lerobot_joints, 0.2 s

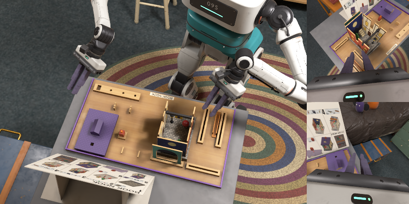R joints 78 49 -73 97 -138 72 60, 674 -296 213, 73 -13 -67, -18 -98 0, 18. L joints 56 53 -44 137 -118 99 52, 436 189 195, 49 -14 -86, -26 -97 0, 30. Torso joints 339. Base. Camera 1112 441 1550, -38 -29 -88, -58 81 -2
{"right_j1.pos": 77.9, "right_j2.pos": 48.7, "right_j3.pos": -73.0, "right_j4.pos": 96.5, "right_j5.pos": -137.6, "right_j6.pos": 72.2, "right_j7.pos": 60.0, "right_grip.pos": 14, "left_j1.pos": 56.3, "left_j2.pos": 52.9, "left_j3.pos": -44.1, "left_j4.pos": 136.7, "left_j5.pos": -117.6, "left_j6.pos": 98.7, "left_j7.pos": 52.2, "left_grip.pos": 23, "t1.pos": 339.0, "forward.pos": 0.0, "left.pos": 0.0, "turn_left.pos": 0.0}

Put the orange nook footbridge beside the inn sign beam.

{"right_j1.pos": 78.0, "right_j2.pos": 48.7, "right_j3.pos": -73.0, "right_j4.pos": 96.5, "right_j5.pos": -137.6, "right_j6.pos": 72.2, "right_j7.pos": 59.9, "right_grip.pos": 14, "left_j1.pos": 56.5, "left_j2.pos": 50.7, "left_j3.pos": -48.1, "left_j4.pos": 136.5, "left_j5.pos": -122.1, "left_j6.pos": 103.0, "left_j7.pos": 62.1, "left_grip.pos": 23, "t1.pos": 338.4, "forward.pos": 0.0, "left.pos": 0.0, "turn_left.pos": 0.0}
